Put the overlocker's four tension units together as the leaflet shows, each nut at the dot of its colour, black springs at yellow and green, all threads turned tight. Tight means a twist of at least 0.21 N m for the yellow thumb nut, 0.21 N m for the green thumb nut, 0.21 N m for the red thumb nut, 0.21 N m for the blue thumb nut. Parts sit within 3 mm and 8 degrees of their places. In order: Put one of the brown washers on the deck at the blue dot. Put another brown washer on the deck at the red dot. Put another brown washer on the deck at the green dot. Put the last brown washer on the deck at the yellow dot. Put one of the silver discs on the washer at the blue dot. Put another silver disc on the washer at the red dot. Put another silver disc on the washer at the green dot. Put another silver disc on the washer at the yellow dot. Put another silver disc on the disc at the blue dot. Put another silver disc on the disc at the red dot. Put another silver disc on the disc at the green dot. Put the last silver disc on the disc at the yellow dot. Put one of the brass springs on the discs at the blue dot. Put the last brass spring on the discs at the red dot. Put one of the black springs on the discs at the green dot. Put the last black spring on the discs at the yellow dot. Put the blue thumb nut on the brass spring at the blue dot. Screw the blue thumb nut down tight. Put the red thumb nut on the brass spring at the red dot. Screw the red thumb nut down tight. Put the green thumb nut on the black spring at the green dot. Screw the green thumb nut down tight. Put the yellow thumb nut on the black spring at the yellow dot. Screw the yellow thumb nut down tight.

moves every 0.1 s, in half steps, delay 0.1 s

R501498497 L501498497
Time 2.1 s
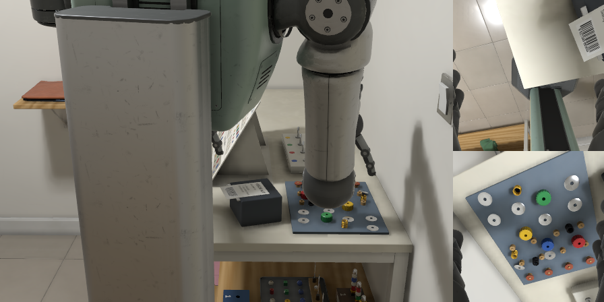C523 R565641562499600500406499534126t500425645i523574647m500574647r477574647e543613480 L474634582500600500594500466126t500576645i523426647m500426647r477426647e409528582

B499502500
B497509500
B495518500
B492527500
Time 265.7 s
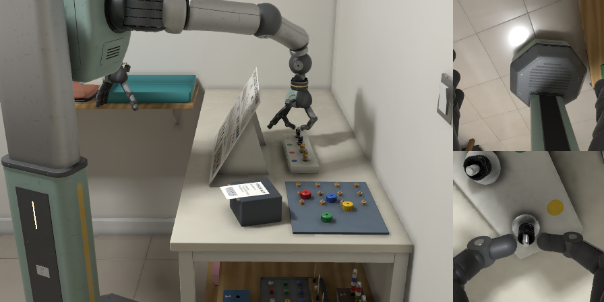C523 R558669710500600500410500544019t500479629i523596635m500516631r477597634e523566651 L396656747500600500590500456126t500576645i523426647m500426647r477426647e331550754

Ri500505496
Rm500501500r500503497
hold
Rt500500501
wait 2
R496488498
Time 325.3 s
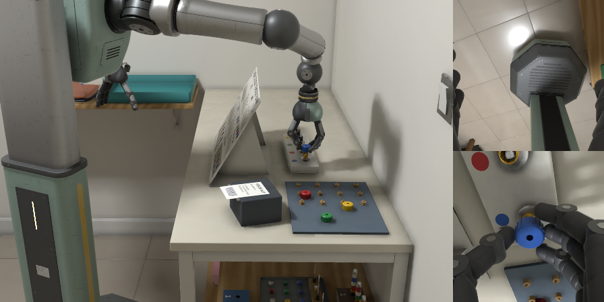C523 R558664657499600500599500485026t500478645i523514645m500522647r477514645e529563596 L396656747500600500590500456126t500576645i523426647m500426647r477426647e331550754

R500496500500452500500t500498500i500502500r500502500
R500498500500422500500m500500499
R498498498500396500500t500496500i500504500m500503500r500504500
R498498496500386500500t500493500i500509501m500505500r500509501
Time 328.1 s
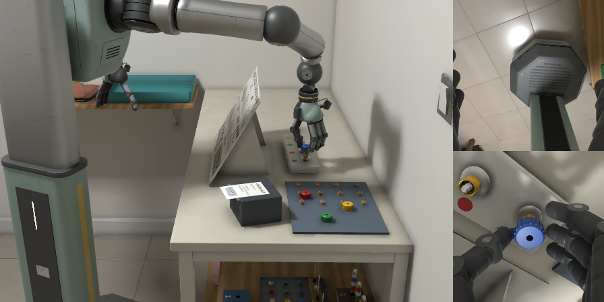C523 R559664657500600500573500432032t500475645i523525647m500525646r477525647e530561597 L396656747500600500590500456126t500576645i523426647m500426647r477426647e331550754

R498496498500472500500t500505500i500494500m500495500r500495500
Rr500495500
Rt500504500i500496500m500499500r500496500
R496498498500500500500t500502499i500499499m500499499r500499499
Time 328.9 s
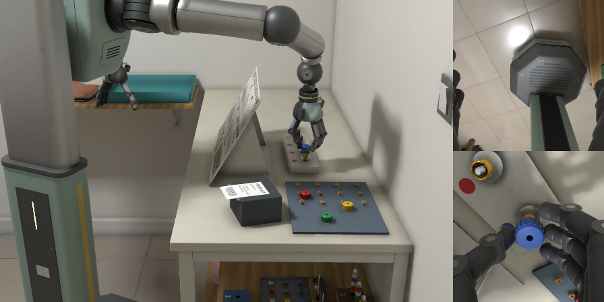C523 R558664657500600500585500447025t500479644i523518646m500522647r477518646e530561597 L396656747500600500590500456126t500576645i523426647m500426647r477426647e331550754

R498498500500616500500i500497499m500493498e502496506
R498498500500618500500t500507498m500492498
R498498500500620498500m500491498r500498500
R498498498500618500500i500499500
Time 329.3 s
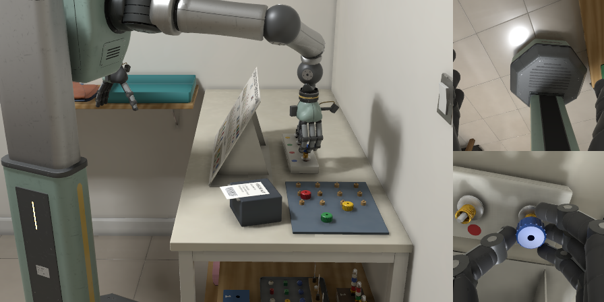C523 R559664658500600500514500401024t500480644i523515645m500523647r477515646e530561597 L396656747500600500590500456126t500576645i523426647m500426647r477426647e331550754

R498498498500616500500r500499499
R496498498500616500500
R496498498500618500500
R496498498500620500500
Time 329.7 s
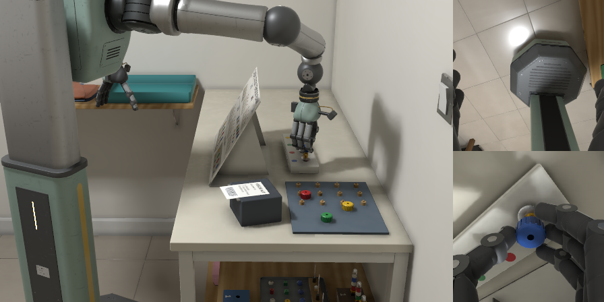C523 R559664657500600500433500426024t500480645i523514645m500522647r477514645e530561597 L396656747500600500590500456126t500576645i523426647m500426647r477426647e331550754

R496498500500618500500
R496498500500616500500
R496498500500618500500
R496498500500616500500
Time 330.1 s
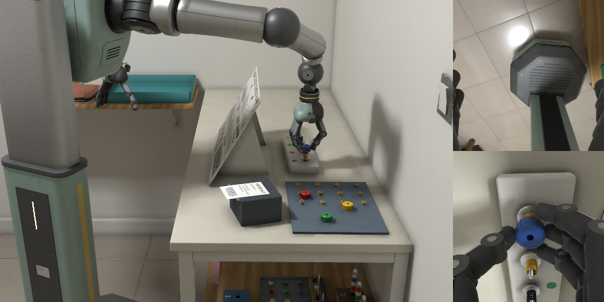C523 R559664657499600500400500505024t500480645i523514645m500522647r477514645e529562596 L396656747500600500590500456126t500576645i523426647m500426647r477426647e331550754

R496498500500618498500
R496498500500620498500
R496496502502618500500
R496498502502618500500e502498506
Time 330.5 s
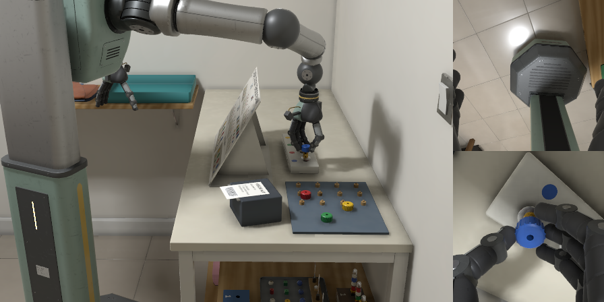C523 R559664657500600500440500580024t500480645i523514645m500522647r477514645e529563596 L396656747500600500590500456126t500576645i523426647m500426647r477426647e331550754

R496498502500618500500
R496496502500618500500
R496498502500618500500
R498498502500620500500
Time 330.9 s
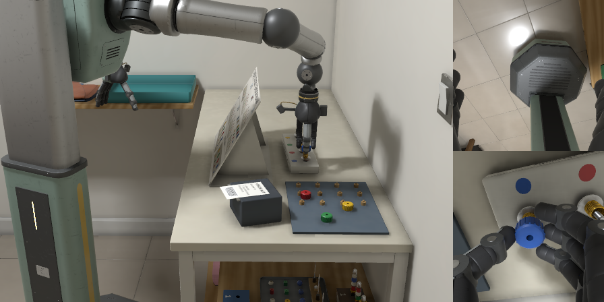C523 R558664657500600500523500597024t500480645i523514645m500522647r477514645e529563596 L396656747500600500590500456126t500576645i523426647m500426647r477426647e331550754

R498496502500620498500
R498496502500618498500
R498498502502616500500
R498498502502612500500
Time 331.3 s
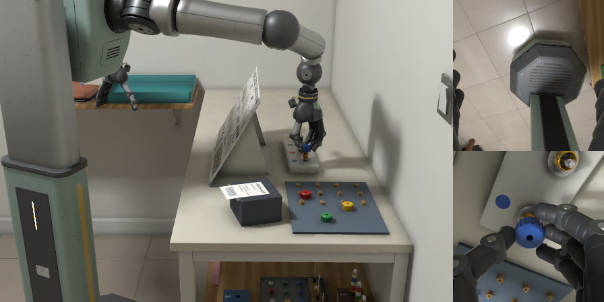C523 R558664657500600500590501543024t500479645i523514645m500522647r477514645e529564596 L396656747500600500590500456126t500576645i523426647m500426647r477426647e331550754

R498496500500592500500
R498496500500564500500t500506498m500494498
R498498500500532498500t500502499m500498499
R498498500500504498500t500499500m500500499
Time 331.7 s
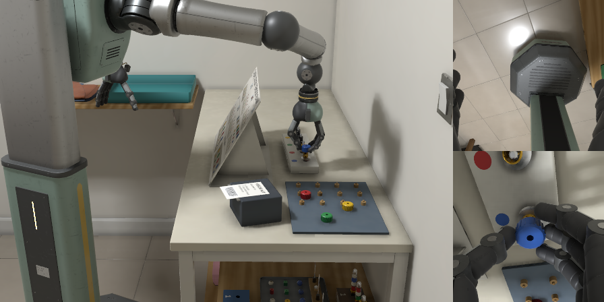C523 R558664657499600500599501485025t500480645i523514645m500522647r477514645e529564596 L396656747500600500590500456126t500576645i523426647m500426647r477426647e331550754

R500496500500476500500i500501500m500501500r500501500
R500496500500452500500t500499500i500502500r500502500
R500498498500422500500t500499500m500501500
R498498496500396500500t500497500i500504500m500503500r500504500e502494506
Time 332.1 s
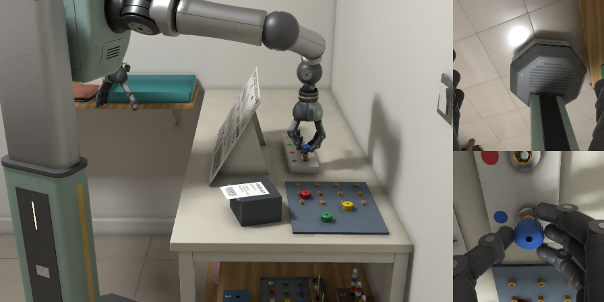C523 R558664658500600500600500509028t500477645i523515645m500523647r477515645e529564596 L396656747500600500590500456126t500576645i523426647m500426647r477426647e331550754

R498498496500384500500t500494500i500509501m500505500r500509501
R498496498500384500500t500493499i500509501m500504500r500509501
R498498500500384500500t500495500i500507501m500501500r500508501
R498498500500384500500t500499500
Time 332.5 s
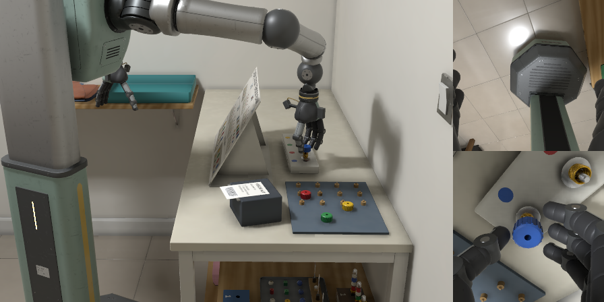C523 R558664657500600500558500581038t500472645i523523646m500527647r477523646e529563596 L396656747500600500590500456126t500576645i523426647m500426647r477426647e331550754

R496498500500384500500
R496498498500384500500i500501500
R496498498500382500500i500501500
R496498498500384500500
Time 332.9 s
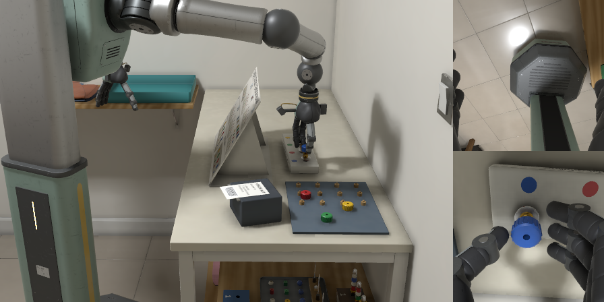C523 R558664658500600500475500597037t500471645i523526646m500527647r477526646e529563596 L396656747500600500590500456126t500576645i523426647m500426647r477426647e331550754

R496498498500384500500
R498498498500384500500
R498498500500382500500e502490506
R498496500502384500500
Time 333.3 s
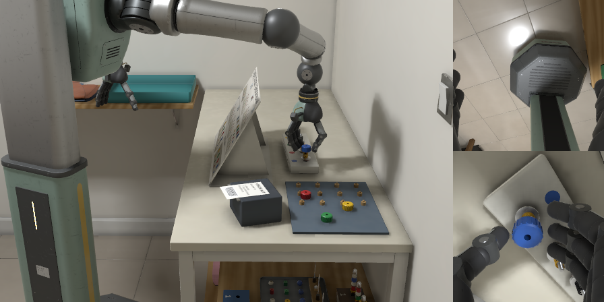C523 R558665657499600500410500543037t500472645i523526646m500527647r477526646e529563596 L396656747500600500590500456126t500576645i523426647m500426647r477426647e331550754

R498494500502384500500
R496498498500382498500
R496500498500382498500
R498498498500382500500
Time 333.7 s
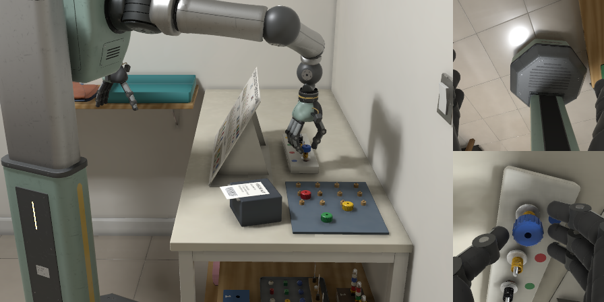C523 R558664658500600500409500459037t500472645i523526646m500527647r477526646e529561596 L396656747500600500590500456126t500576645i523426647m500426647r477426647e331550754

R498498498500382500500
R498498498500384500500
R498498498500384500500
R498498500500384500500t500502500i500499500m500498500r500499501
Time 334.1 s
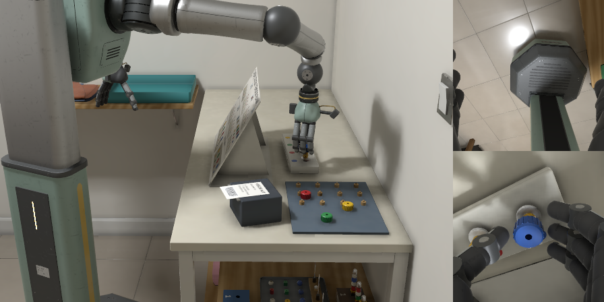C523 R559664657499600500474500404037t500472645i523526646m500527647r477526646e530561596 L396656747500600500590500456126t500576645i523426647m500426647r477426647e331550754

R498498500500382498500t500503499m500498499r500500501
R498496500502382498500t500506499i500497500m500496499r500498500
R498496500500384500500t500501500i500500501m500499500r500499500
R496498498500390500500t500503499i500499500m500498500r500497499
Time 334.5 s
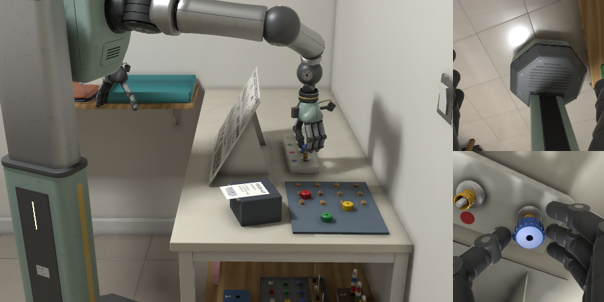C523 R559664657500600500557500418031t500475644i523525646m500524646r477525647e530561596 L396656747500600500590500456126t500576645i523426647m500426647r477426647e331550754

R496498500500428500500t500500501i500499500m500499500r500499500
R498496498500472500500t500504501i500495500m500496500r500495500
R498496500500494500500i500495500m500495500
Rt500505500i500495500r500495500
